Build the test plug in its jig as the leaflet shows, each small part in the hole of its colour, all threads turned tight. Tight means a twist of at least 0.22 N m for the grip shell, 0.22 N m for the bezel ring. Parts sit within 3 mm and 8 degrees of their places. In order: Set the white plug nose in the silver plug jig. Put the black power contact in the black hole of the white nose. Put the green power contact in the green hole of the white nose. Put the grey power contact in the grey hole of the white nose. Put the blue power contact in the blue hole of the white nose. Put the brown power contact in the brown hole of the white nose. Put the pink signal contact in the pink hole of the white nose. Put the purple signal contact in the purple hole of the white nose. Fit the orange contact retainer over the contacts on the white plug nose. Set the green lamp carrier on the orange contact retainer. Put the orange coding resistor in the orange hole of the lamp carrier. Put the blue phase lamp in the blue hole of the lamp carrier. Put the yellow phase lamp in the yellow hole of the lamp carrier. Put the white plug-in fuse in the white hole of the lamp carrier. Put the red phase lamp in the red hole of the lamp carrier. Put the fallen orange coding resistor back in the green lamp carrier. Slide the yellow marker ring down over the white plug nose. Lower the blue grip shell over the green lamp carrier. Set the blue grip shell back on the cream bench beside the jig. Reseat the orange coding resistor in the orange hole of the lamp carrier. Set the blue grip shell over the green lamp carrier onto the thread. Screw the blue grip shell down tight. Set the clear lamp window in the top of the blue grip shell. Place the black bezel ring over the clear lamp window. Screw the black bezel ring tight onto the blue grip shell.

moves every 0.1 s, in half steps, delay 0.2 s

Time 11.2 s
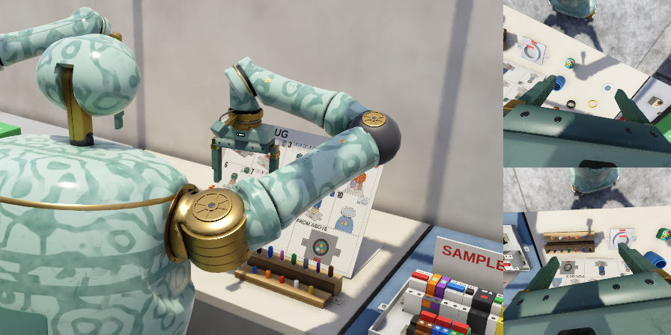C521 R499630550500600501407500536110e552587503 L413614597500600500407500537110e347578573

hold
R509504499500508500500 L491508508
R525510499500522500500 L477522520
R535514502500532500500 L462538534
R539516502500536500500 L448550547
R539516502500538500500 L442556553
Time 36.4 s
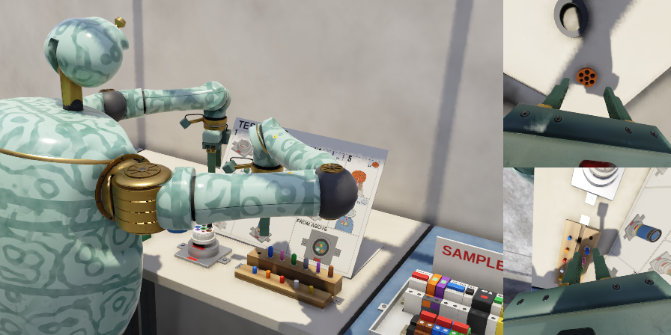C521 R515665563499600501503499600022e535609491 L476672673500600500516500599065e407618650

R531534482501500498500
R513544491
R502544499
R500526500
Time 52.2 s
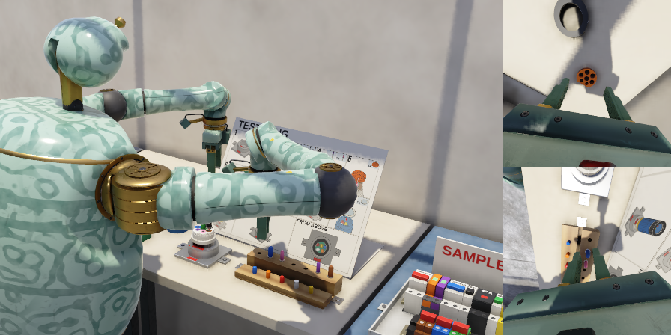C521 R511669565501600500513500599022e535610497 L476672673500600500516500599065e407618650

R502546499
R500530500
hold
R498498499
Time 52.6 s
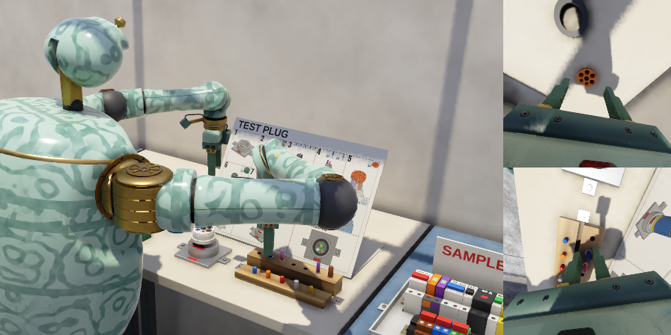C521 R513677564501600500509500600022e535614496 L476672673500600500516500599065e407618650

hold
hold
R499498502
R499498502502500501486
hold
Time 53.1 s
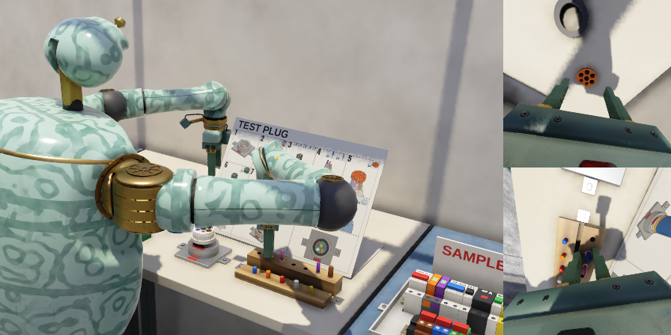C521 R513677564501600500509500600022e535614496 L476672673500600500516500599065e407618650

hold
hold
R498494499
R498472499501500498497
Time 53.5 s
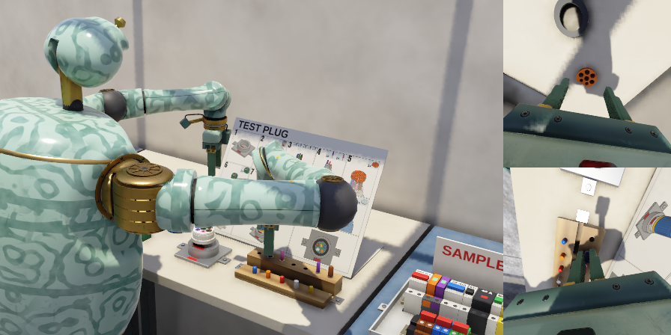C521 R513677564500600501509499600010e535614495 L476672673500600500516500599065e407618650

R500446500
R499428498498500499500
R496422501e499468502
R481436509e498474514
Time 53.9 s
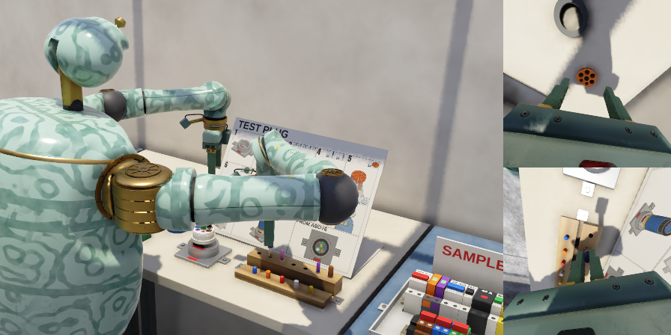C521 R513667564501600501509499600010e535608495 L476672673500600500516500599065e407618650

R461452517
R439468527
R424480535
R417484539
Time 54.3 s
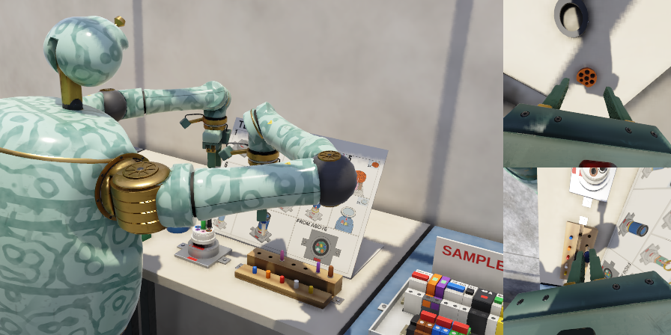C521 R505655568501600500509499600010e534603502 L476672673500600500516500599065e407618650

R417484537
R417484537501500502500
R417484537
R422488535
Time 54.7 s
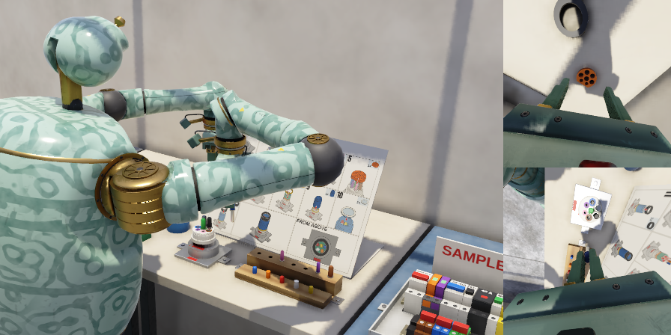C521 R486652577501600501510499600010e530601519 L476672673500600500516500599065e407618650

R431490533
R451506523
R474522511
R491532503e499530510
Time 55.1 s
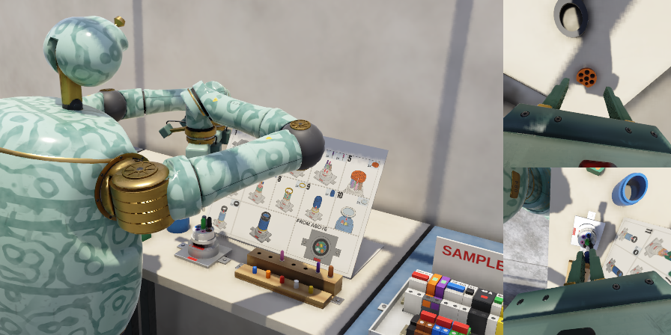C521 R471651584500600501510499600010e523601533 L476672674500600500516500599065e407618650

R498536499
R498534499
R498526499
R499514498
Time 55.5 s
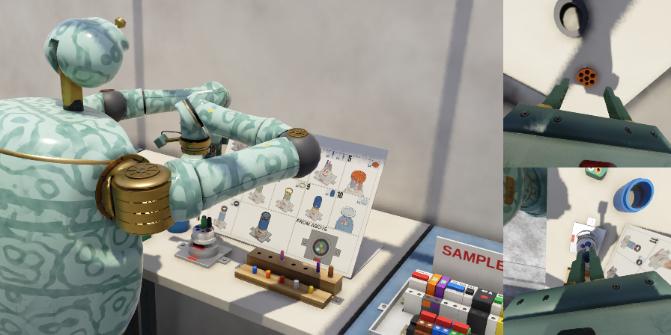C521 R470659584500600501510499600010e523607534 L476672674500600500516500599065e407618650

R501504498
hold
hold
hold
R499502502
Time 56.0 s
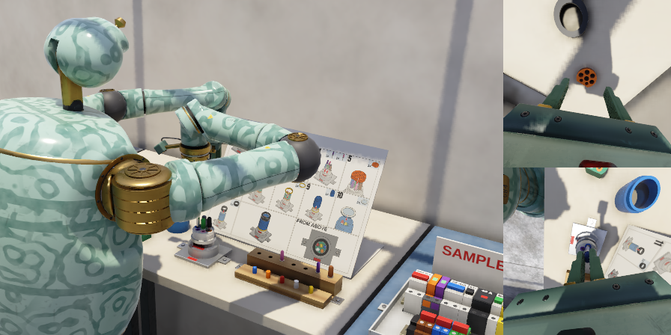C521 R470661584500600501510499600010e523608534 L476672673500600500516500599065e407618650

R501504502
R500506500
R498506499
R498504499
hold
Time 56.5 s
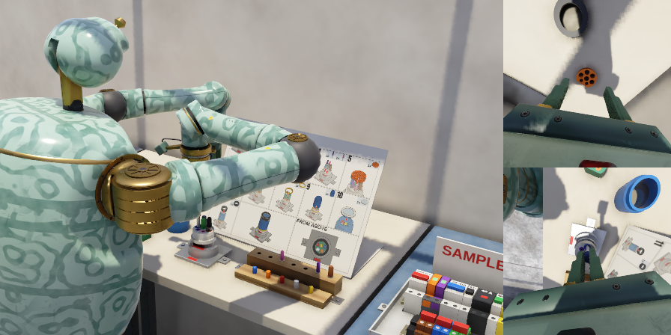C521 R470662585500600501510499600010e523609535 L476672673500600500516500599065e407618650

hold
hold
R500514500
R500528500
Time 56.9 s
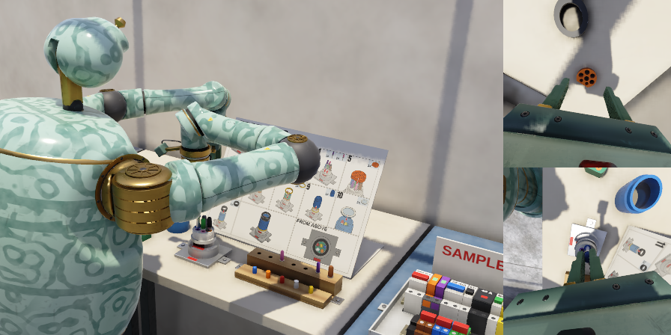C521 R470662585500600501510499600010e523609535 L476672673500600500516500599065e407618650

R500532500
R500528500
R498516499
R499504498502500501508
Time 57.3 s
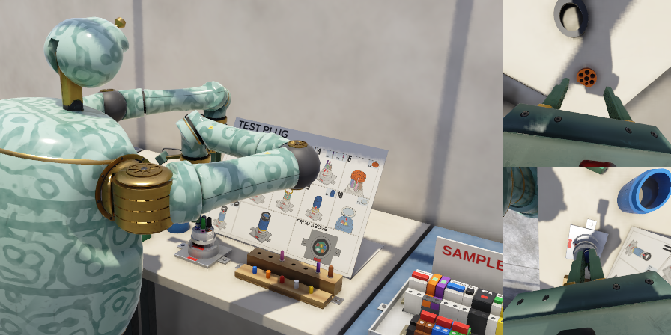C521 R470669585500600501510499600010e523613535 L476672673500600500516500599065e407618650

hold
hold
hold
hold
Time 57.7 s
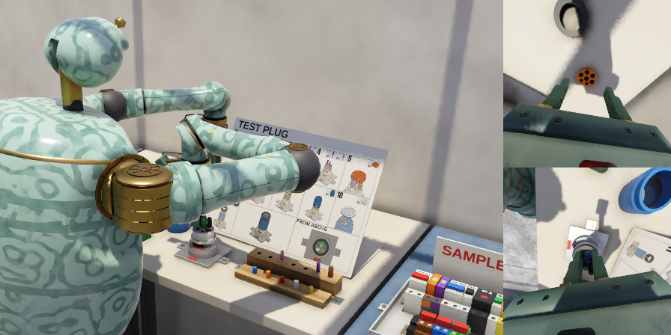C521 R470670585500600502510499600018e523613534 L476672673500600500516500599065e407618650

hold
R500476500
R505456497500502500504
R531458482500512500500
R561470464498524499500
R584486452498532499500e538500417
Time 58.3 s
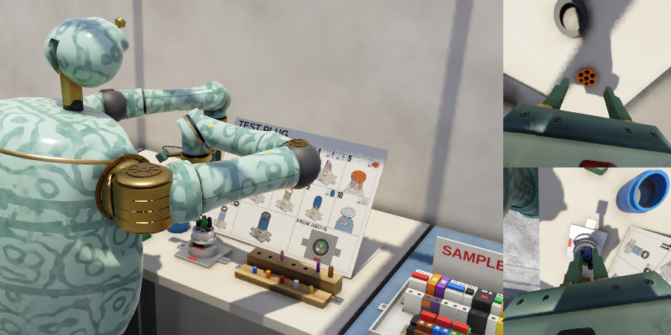C521 R472664584500600502511498599022e525609531 L476672674500600500516500599065e407618650

R592502447500536500500
R594508445500536500500
R594510445498536499500
R594510447498536499500
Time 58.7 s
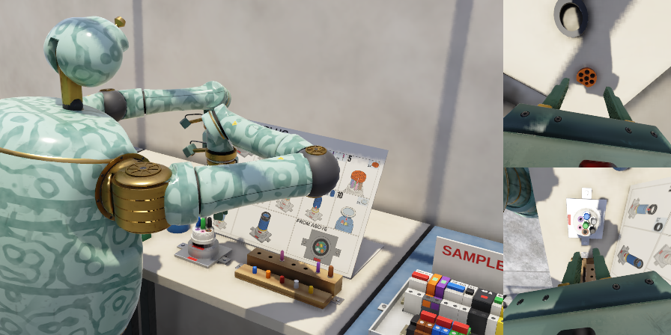C521 R491662574500600502536499593022e533610511 L476672673500600500516500599065e407618650

R594510447501538498500
R594508447501538498500
R596508448498538499500
R596510448498536499500
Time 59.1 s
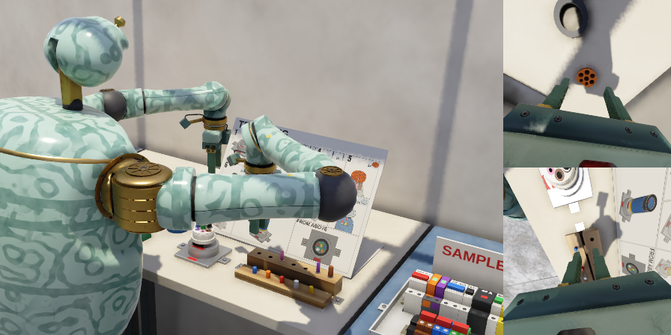C521 R512664562500600502561499580022e535611490 L476672673500600500516500599065e407618650

R594510447501536498500
R591508448501536498500
R588510452498536499500
R566522464498526499500
